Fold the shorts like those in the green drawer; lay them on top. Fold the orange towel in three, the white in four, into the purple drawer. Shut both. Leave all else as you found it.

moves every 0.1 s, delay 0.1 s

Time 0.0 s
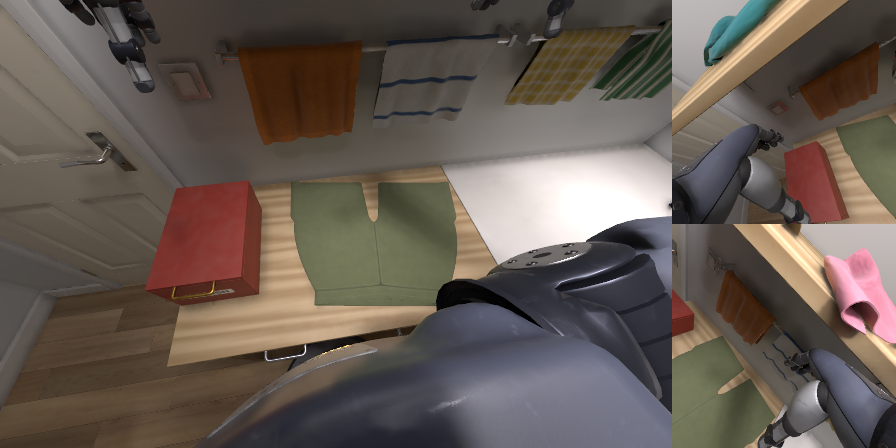C557 R557524347500600500461500592096t515488623i521606624m504606625r487607622l472604602e620516280 L450524318500600500539501408096t515512623i521394624m504394625r487393622l472396602e393498253 E477557

hold
E491496
E468487
E435475
E401462
E376452
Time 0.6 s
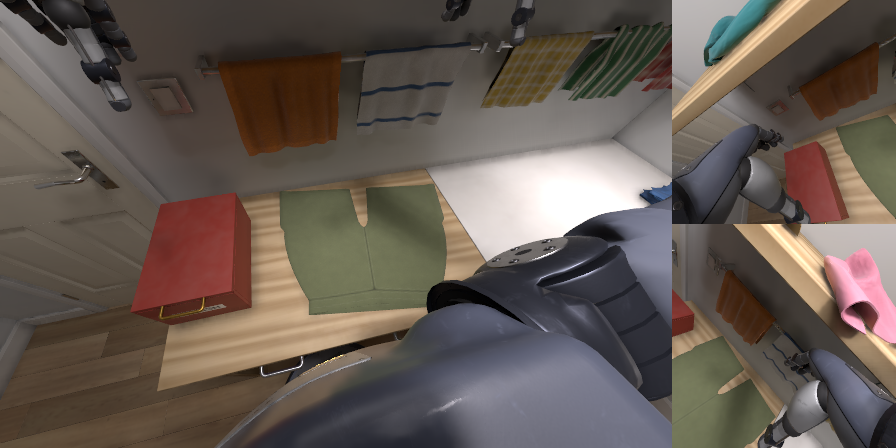C555 R544525352500600500451500587096t515488623i521606624m504606625r487607622l472604602e614517292 L441525311500600500549501413096t515512623i521394624m504394625r487393622l472396602e391498241 E470555

E362446
E363446
E378452
E407463
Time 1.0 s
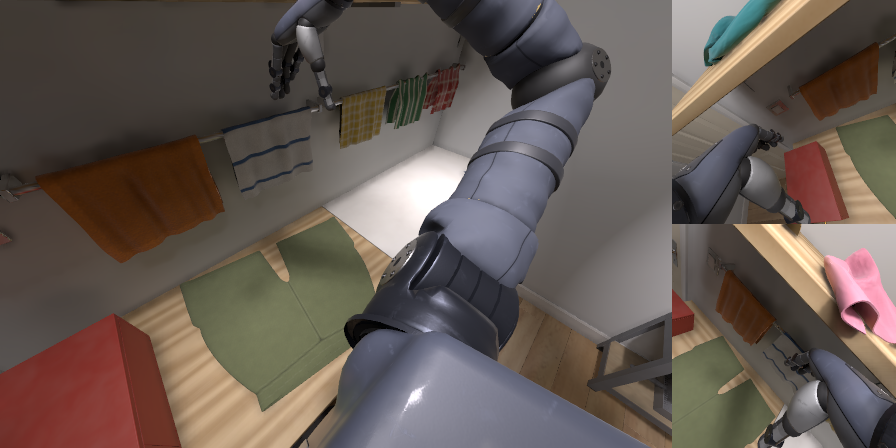C543 R475529356500600500413500549096t515488623i521606624m504606625r487607622l472604602e566521341 L408529267500600500587501451096t515512623i521394624m504394625r487393622l472396602e402503181 E439542

E443478
hold
hold
hold
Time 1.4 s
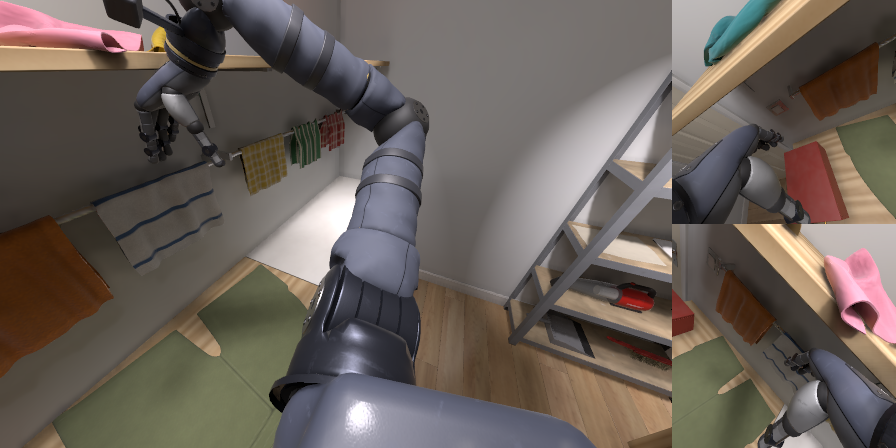C535 R436532341500600500402500519096t515488623i521606624m504606625r487607622l472604602e527523356 L400532236499600500598501481096t515512623i521394624m504394625r487393622l472396602e422505152 E421535

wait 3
E501500
E510500
E527500
E550500
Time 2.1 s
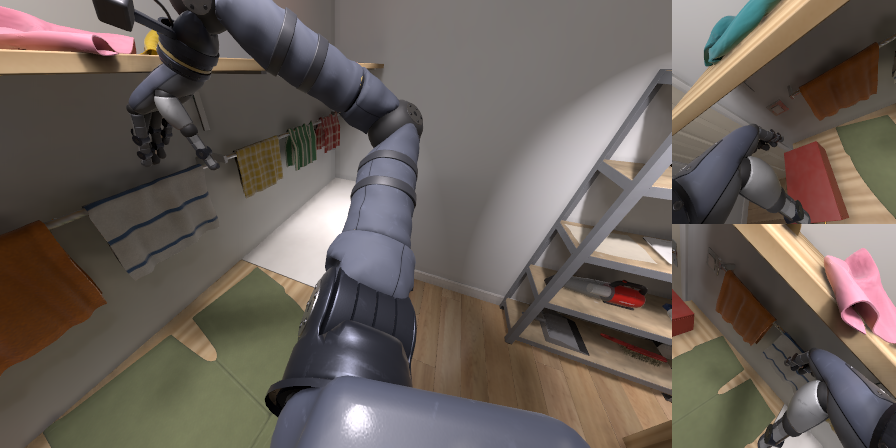C535 R436532341500600500402500519096t515488623i521606624m504606625r487607622l472604602e526523356 L400532235499600500598501481096t515512623i521394624m504394625r487393622l472396602e422505152 E420535

E574500
E598500
E620500
E640500
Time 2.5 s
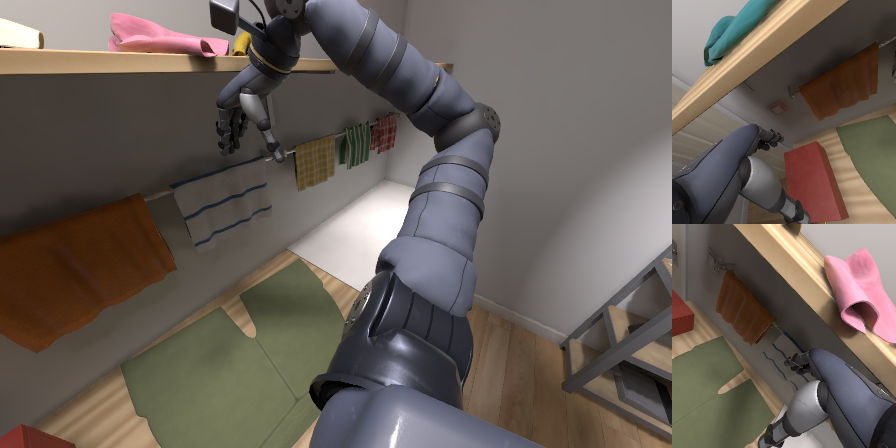C535 R461532351500600500408500539096t515488623i521606624m504606625r487607622l472604602e553523347 L404532256500600500592501461096t515512623i521394624m504394625r487393622l472396602e408505170 E433535

E656500
E669500
E679500
E684500
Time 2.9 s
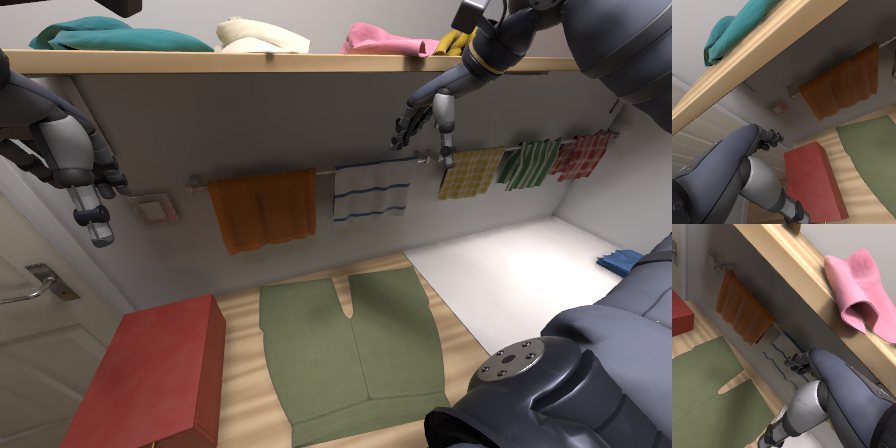C535 R548532347500600500454500589096t515488623i521606624m504606625r487607622l472604602e616523285 L444532309500600500546501411096t515512623i521394624m504394625r487393622l472396602e392505241 E472535

E685500
E682500
E674500
E663500
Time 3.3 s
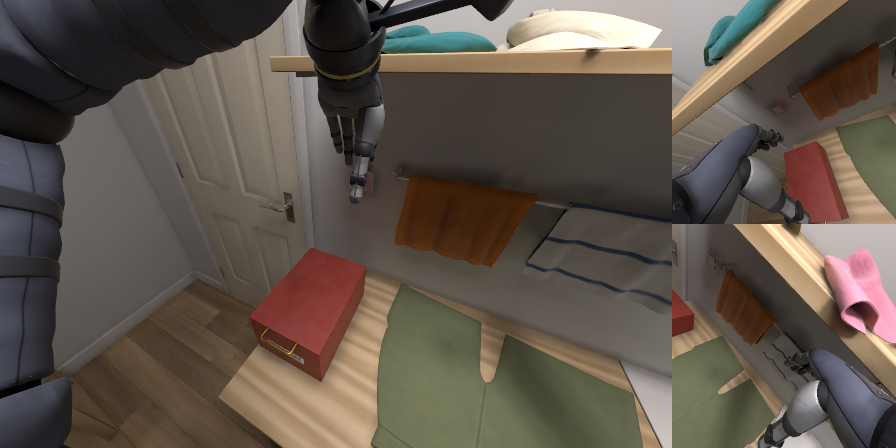C535 R618532276500600500531500595096t515488623i521606624m504606625r487607622l472604602e622523184 L518532324500600500469501405096t515512623i521394624m504394625r487393622l472396602e432505313 E518535

E649500
E631500
E610500
E587500
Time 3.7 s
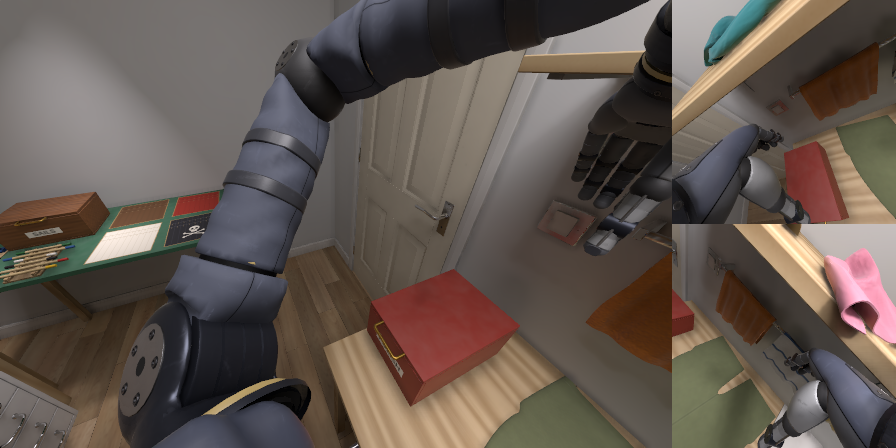C535 R622532192500600500583500556096t515488623i521606624m504606625r487607622l472604602e568523117 L573532292500600500417501444096t515512623i521394624m504394625r487393622l472396602e499505335 E556535

E561500
E536500
hold
hold
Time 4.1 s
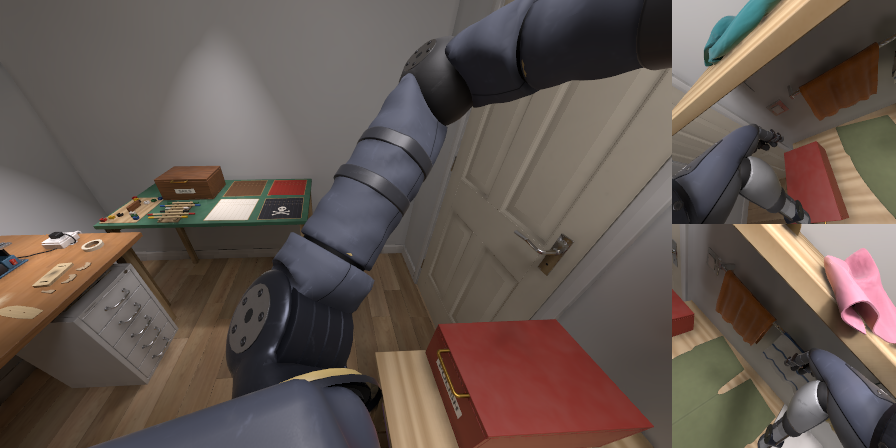C535 R605532156500600500596500527096t515488623i521606624m504606625r487607622l472604602e531523101 L589532265500600500404501473096t515512623i521394624m504394625r487393622l472396602e532505330 E574535

hold
hold
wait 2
E498500
E485502
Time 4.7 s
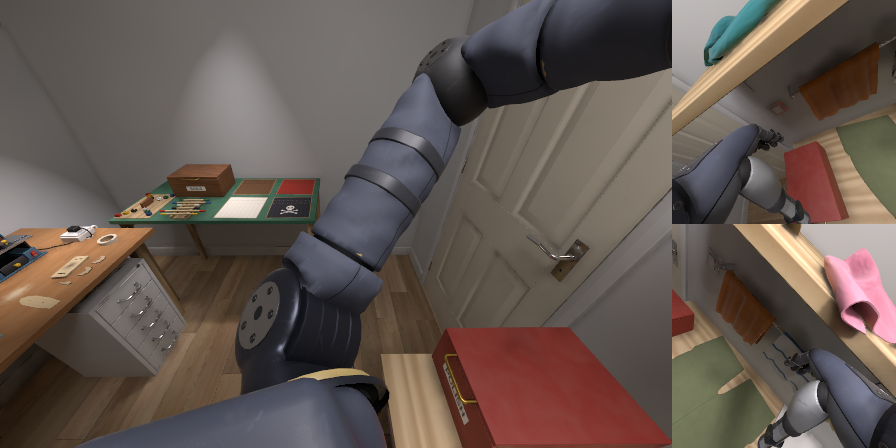C535 R603532153500600500597500525096t515488623i521606624m504606625r487607622l472604602e528523100 L590532263501600500403501475096t515512623i521394624m504394625r487393622l472396602e534505329 E575535

E460507
E427513
E395518
E369523
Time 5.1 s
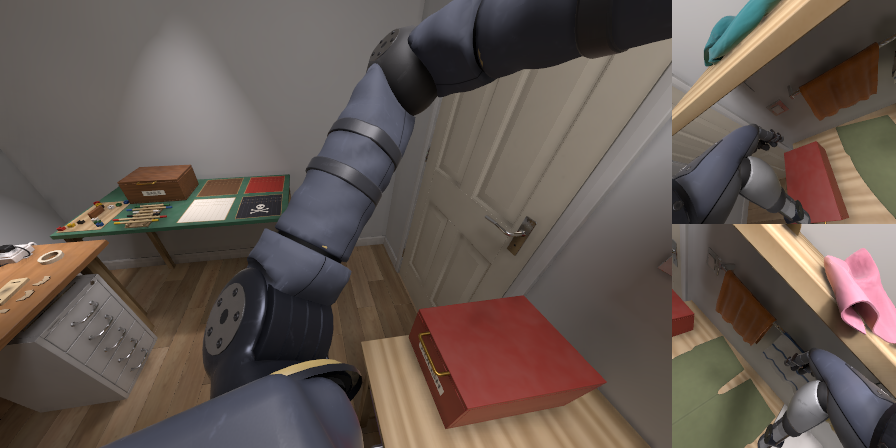C537 R615531174500600500590500543096t515488623i521606624m504606625r487607622l472604602e551523108 L581531280500600500410501457096t515512623i521394624m504394625r487393622l472396602e515505334 E564537

E352526
E345527
E349526
E364523
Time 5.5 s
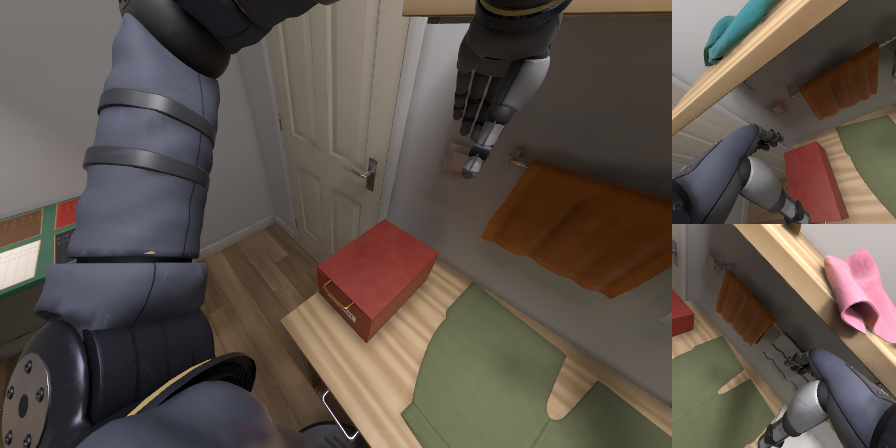C543 R625529253500600500549500587096t515488623i521606624m504606625r487607622l472604602e611520162 L536529320500600500451501413096t515512623i521394624m504394625r487393622l472396602e450502325 E529543

E390519
E423513
hold
hold
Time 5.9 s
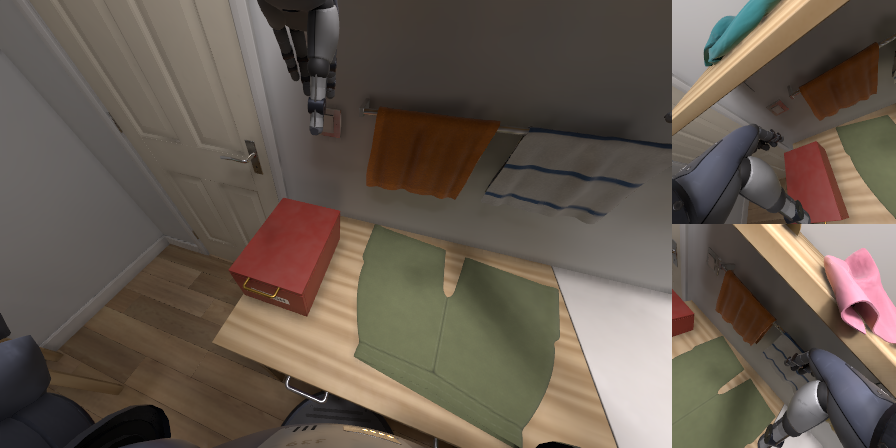C547 R603527305500600500508500600096t515488623i521606624m504606625r487607622l472604602e628519216 L494527328500600501492501400096t515512623i521394624m504394625r487393622l472396602e414501297 E504547

hold
hold
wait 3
B499500499
B493500497
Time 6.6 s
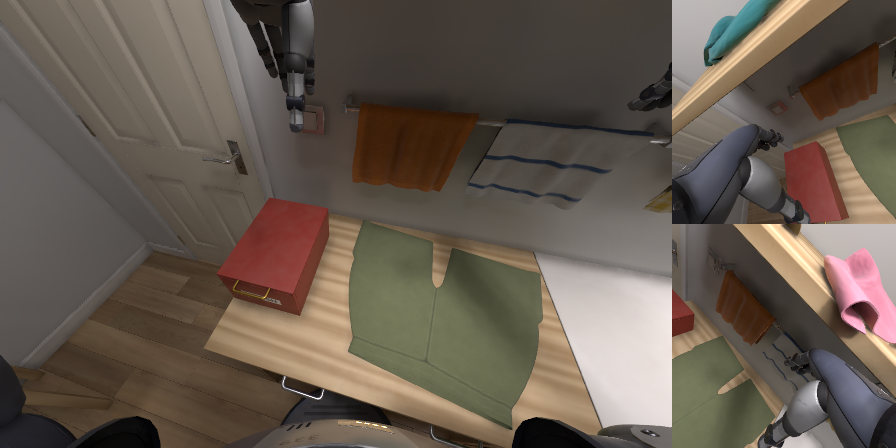C548 R598527312500600500501500600096t515488623i521606624m504606625r487607622l472604602e629519225 L488527328500600501499501400096t515512623i521394624m504394625r487393622l472396602e410501291 E500548

B483500494
B472500490
B463500486
B454501483
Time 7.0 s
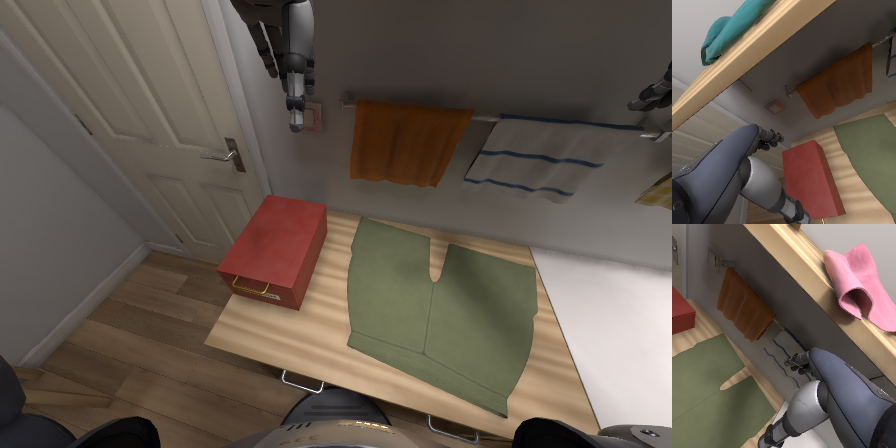C548 R598528312500600499501501600096t515488623i521606624m504606625r487607622l472604602e629519223 L488528328500600500499500400096t515512623i521394624m504394625r487393622l472396602e410500290 E500548

B447501480
B441501479
R500500499 B436501478
B432502476
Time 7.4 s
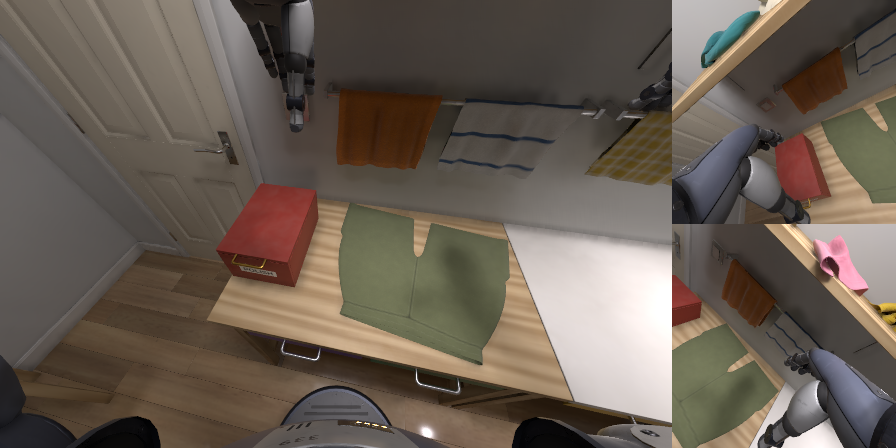C548 R598527312500600500501500600096t515488623i521606624m504606625r487607622l472604602e629519225 L488527328500600500499500400096t515512623i521394624m504394625r487393622l472396602e410501291 E500548

B430502475
R500499497 B430502476
B432501477
B435501477
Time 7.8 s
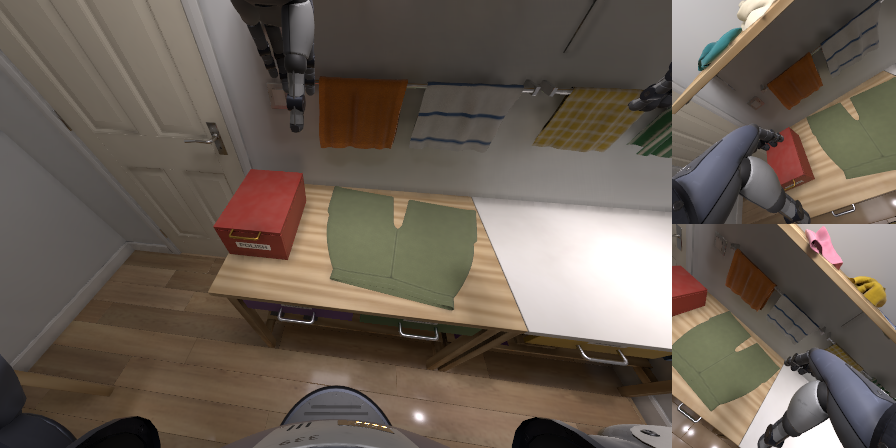C548 R598527312500600500501500600096t515488623i521606624m504606625r487607622l472604602e629519226 L488527328500600501499501400096t515512623i521394624m504394625r487393622l472396602e410501292 E500548

B439501478
B445501479
B452501483
R499500502 B460501486
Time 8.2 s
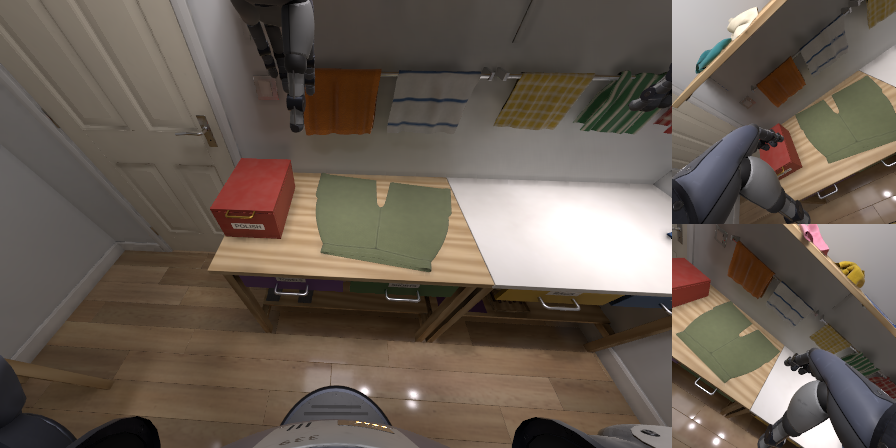C548 R598527312500600500501500600096t515488623i521606624m504606625r487607622l472604602e629519226 L488527328500600501499501400096t515512623i521394624m504394625r487393622l472396602e410501292 E500548

B469501490
B479500493
B489500497
hold
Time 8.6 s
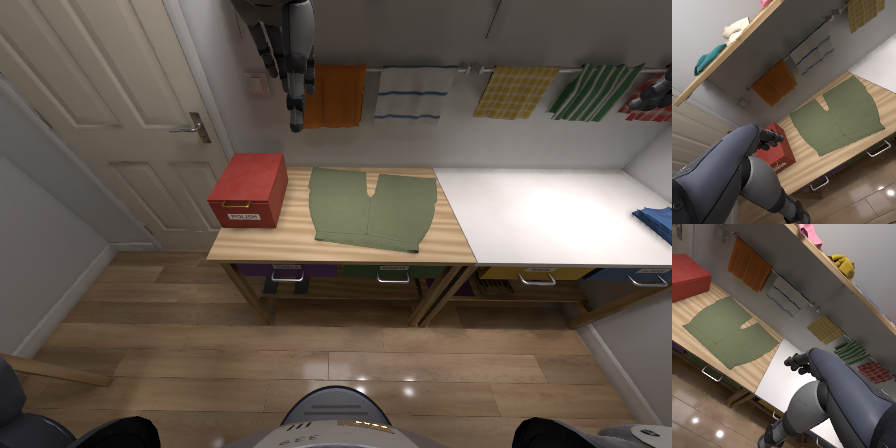C548 R598527312500600500501500600096t515488623i521606624m504606625r487607622l472604602e629519226 L488527328500600501499501400096t515512623i521394624m504394625r487393622l472396602e410501293 E500548

hold
hold
hold
hold
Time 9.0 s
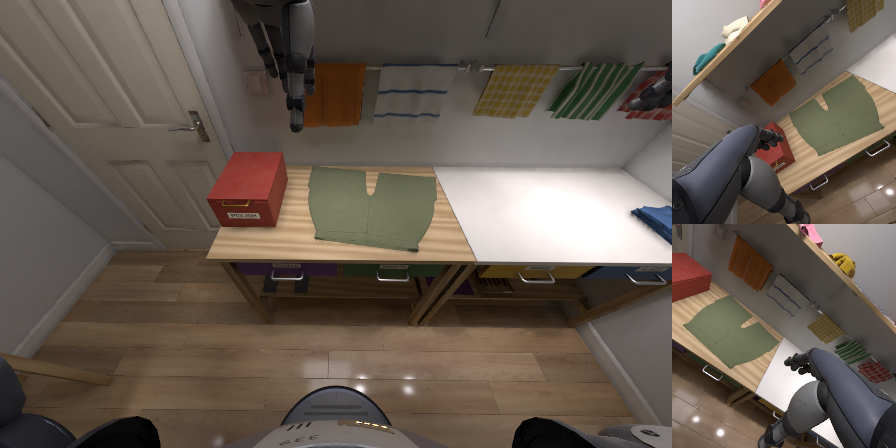C548 R598527312500600500501500600096t515488623i521606624m504606625r487607622l472604602e629519225 L488527328500600500499500400096t515512623i521394624m504394625r487393622l472396602e410501291 E500548

hold
hold
hold
hold
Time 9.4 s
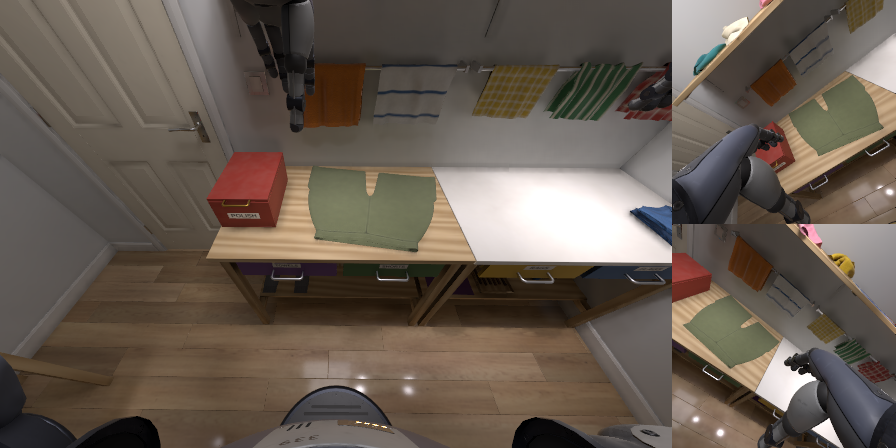C548 R598527312500600500501500600096t515488623i521606624m504606625r487607622l472604602e629519226 L488527328500600501499501400096t515512623i521394624m504394625r487393622l472396602e410501292 E500548

R500503500e500503500 L500503500e500503500
R500508499e500508500 L500508499e500508500
R500514499e500514500 L500514499e500515500
R500519500e500519500 L500519500e500519500
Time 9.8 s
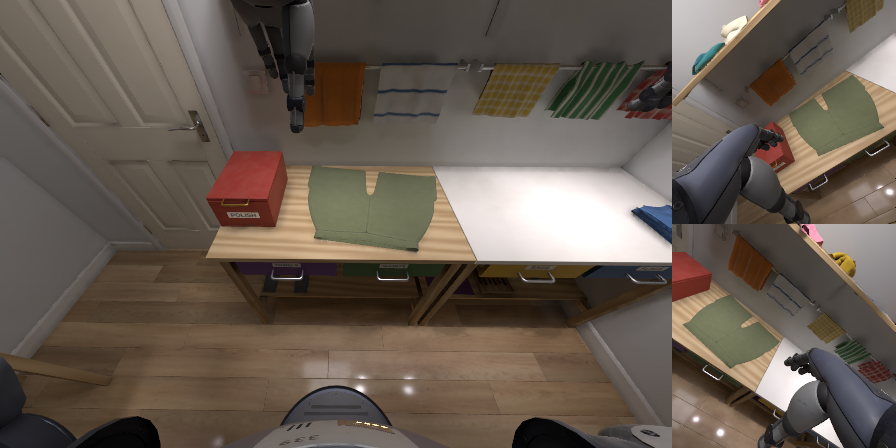C548 R598527312500600500501500600096t515488623i521606624m504606625r487607622l472604602e629520225 L488527328500600500499500400096t515512623i521394624m504394625r487393622l472396602e410501291 E500548

R500524501e501523500 L500523501e499522500
R500526501e502525501 L500526501e499523501
R500525500e502525501 L500525500e499523501
R500522499e500522500 L500522499e499522500
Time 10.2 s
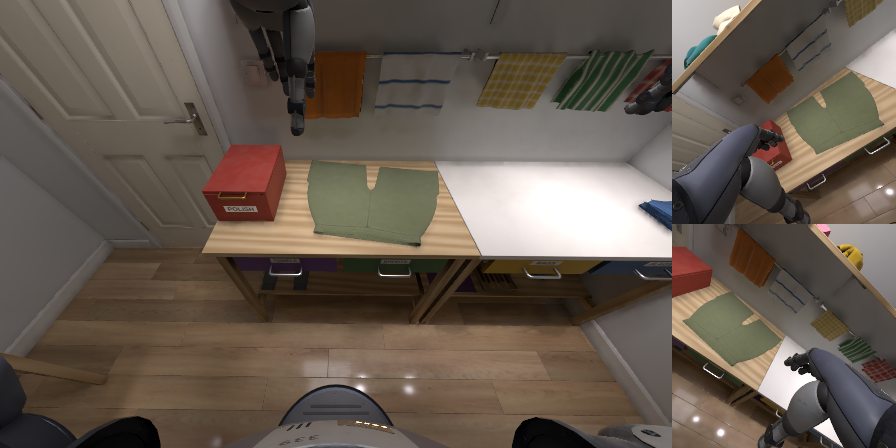C548 R598529312500600500501500600096t515488623i521606624m504606625r487607622l472604602e630520225 L488529328500600500499500400096t515512623i521394624m504394625r487393622l472396602e410501292 E500548

R500520499e499520500 L499520499e500521500
R499520499e500520500 L499520500e500521500
R499520500e500520500 L500520500e500520500
R500520500e500520500 L500521500e500520500
